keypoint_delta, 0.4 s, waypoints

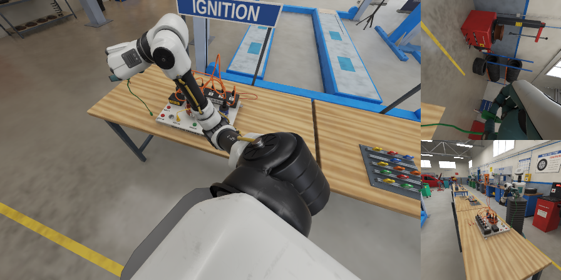R -272 261 428, -59 55 60, -71 0 -70, 2, tips 17 34 106, 18 57 108, 6 45 62, -10 43 56, -22 42 51. Base. Head -50 55. Camera 664, 1 83 56, 100 -2 0

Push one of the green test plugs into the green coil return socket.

R498501501497500497503500503t500503499i501493496m500500500r500500500l500500500 B388491443
